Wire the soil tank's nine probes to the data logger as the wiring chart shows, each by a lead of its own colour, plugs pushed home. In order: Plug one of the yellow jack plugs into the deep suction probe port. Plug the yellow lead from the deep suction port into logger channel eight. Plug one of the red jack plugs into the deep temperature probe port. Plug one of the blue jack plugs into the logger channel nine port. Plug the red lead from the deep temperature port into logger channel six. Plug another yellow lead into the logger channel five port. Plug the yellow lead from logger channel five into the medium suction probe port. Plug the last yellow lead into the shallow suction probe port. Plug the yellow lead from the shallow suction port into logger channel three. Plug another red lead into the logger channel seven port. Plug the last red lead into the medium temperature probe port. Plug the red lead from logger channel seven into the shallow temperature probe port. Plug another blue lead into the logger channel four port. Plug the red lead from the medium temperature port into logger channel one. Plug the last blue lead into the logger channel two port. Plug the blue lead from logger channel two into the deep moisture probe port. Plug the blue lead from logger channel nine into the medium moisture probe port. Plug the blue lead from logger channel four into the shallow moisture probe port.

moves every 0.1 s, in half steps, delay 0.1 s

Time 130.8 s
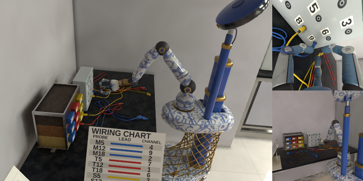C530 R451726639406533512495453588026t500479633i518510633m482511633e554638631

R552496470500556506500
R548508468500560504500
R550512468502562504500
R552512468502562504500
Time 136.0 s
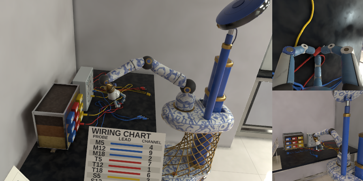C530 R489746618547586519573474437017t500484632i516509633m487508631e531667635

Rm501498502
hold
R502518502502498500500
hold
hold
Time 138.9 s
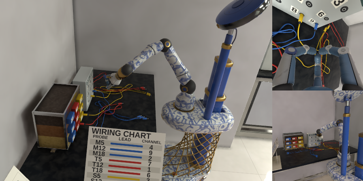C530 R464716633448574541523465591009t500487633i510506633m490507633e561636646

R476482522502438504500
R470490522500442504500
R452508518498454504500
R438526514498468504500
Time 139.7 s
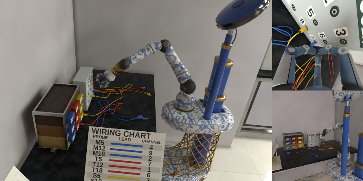C530 R446719638430571504469465588009t500487633i510506633m490507633e561647664

R500500502500502500500
hold
hold
hold
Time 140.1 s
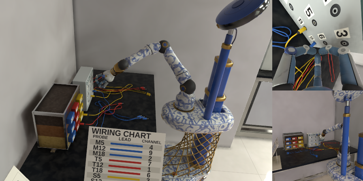C530 R446719639430571505470465588009t500487633i510506633m490507633e560647664

hold
hold
R500498502
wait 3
R518492498t500495500i505503500m495503500
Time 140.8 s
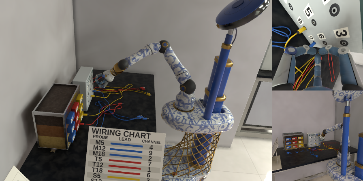C530 R446719639430571504470465588009t500487633i510506633m490507633e561646664

R536482498t500492500i507504500m493504500
R548468498e544468500
R550460498500500498500t500499500i502501500m498500500e550468500
R558462494500502488500t500497500i504502500m496502500e546472500
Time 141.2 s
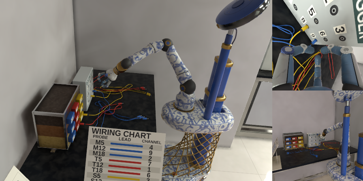C530 R454714638430571505470464588023t500480633i516510633m484510633e569640663

R566474486498504474500t500497500
R570510478498504460500
R572542471496504448500
R574558467496504440500
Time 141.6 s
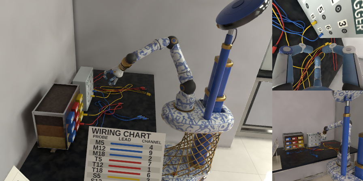C530 R466711635442581505466471589029t500478633i519511633m481511633e574638664

R574560467496506440500
R568556470496506446500
R560550474496504452500
R548540480496502462500
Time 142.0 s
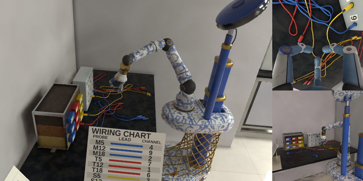C530 R483723628478598502461489591030t500477633i520511633m480512633e565643664

R534528486498502472500
R518514492498502484500
hold
hold
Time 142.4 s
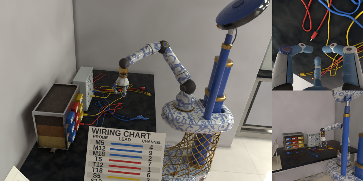C530 R491730625499600500461500592030t500477633i520511633m480512633e559647664

hold
R498504496500510498500
R498506494500522498500
R498510490500532500500
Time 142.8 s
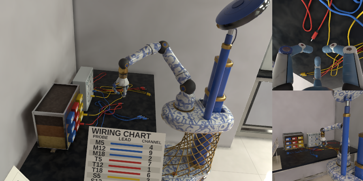C530 R491730625500600500464500593030t500477633i520511633m480512633e559648663

R498512490500542502500
R496514488500548502500
R496516486500552502500
R496516484498554502500
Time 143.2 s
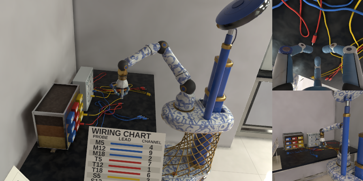C530 R490733622500600500492500600030t500477633i520511633m480512633e557646660

R496516486498556502500
R496516486498554502500
R498516486498554500500
R498516486500552500500
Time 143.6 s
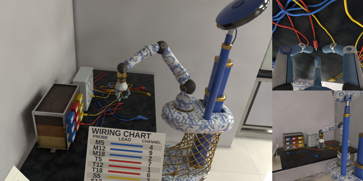C530 R489737619500600499537500593030t500477633i520511633m480512633e555645655

R496518488500546502500
R498530490500534502500
R500542494500520502500
R498542498500508500500
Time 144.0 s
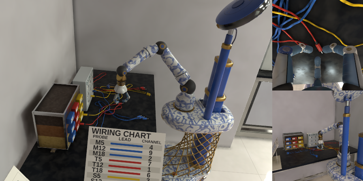C530 R489743616501600500563500577030t500477633i520511633m480512633e552646652

R500534500498502500500t500504500i497499500m502498500
R500520500t500506500i493496500m507496500
R502510500i491495500m509495500
Rt500503501i496498501m503498501
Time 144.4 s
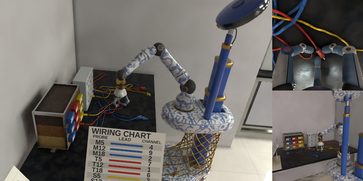C530 R489748616500600499565500576023t500481632i517510632m483510632e551648652

Rt500498501i500500501m499501501
Rt500501499i496498498m503498498
Rt500504497i492495495m507496496
Rt500507496i489494493m510495494
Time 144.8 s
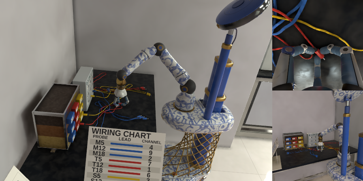C530 R489748616500600499565500576016t500483631i514508631m486507631e551648652

Rt500506497
Ri490494495
Rm508498496
R500500500t500505498
R500482500
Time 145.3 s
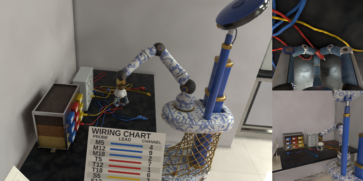C530 R488748616500600499565500576012t500485630i513508630m489504629e551648652

R502458498
R506438498500494500500t500506497i489493493m508498496
R510438498502484500500
R520464492502468498500
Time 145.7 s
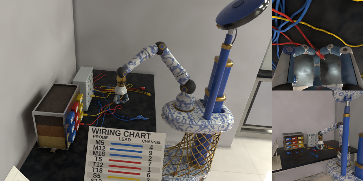C530 R489741616500600499564501577011t500485630i513508632m489503630e554645652

R530492488500452498500
R534508486500444498500
R536512488500442498500
R536512486500442498500
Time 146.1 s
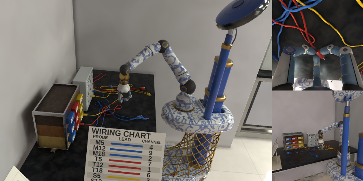C530 R495737613500600500531500595011t500486630i513509632m490503630e558642654

R536512490502442498500
R536516504502448498500
R534522520500460498500
R532528540498478498500
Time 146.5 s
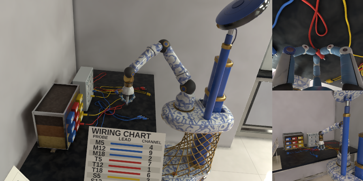C530 R503740613500600500492500600011t500486630i513509632m490503630e561643659

R526530550
R518530546
R510530532t500504498i492494495m506500497
R506520516t500501499i497498498m502500499
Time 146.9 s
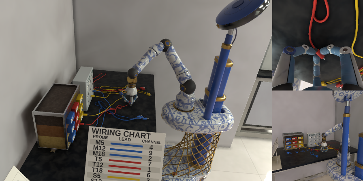C530 R508747622500600499486501599011t500486630i513509632m490503630e564644664

R502506504t500499500i501500500m499500500
Rt500499500i501501501m499501500
Rt500498500i501501501m498502500
Rt500497500i502502501m498502500
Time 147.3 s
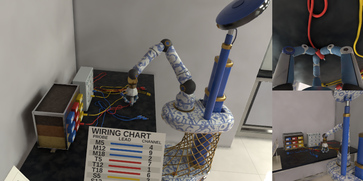C530 R508748623500600499486501599013t500485630i514509631m489502629e564644664

Rt500494501i506504501m493505501
Rt500492502i507504502m492508502
Rt500492503i508504503m493508503
Rt500493503i507503503m496506503
